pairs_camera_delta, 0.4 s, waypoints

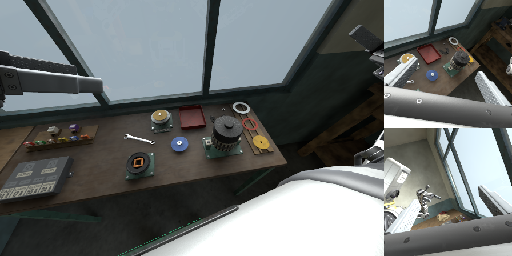R 371 -177 249, -91 -38 -18, 14 -68 72, 110. L -186 -84 209, 60 -17 78, 77 40 -50, 110. Base. Head -20 52. Camera 1343, 0 -62 -79

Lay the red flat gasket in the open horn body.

R: position x=+18 y=+30 z=+83 rotation rx=-22.4 ry=+15.4 rz=-2.7 | L: position x=+0 y=+0 z=+0 | base forward=+0 left=+0 turn_left=+0.0
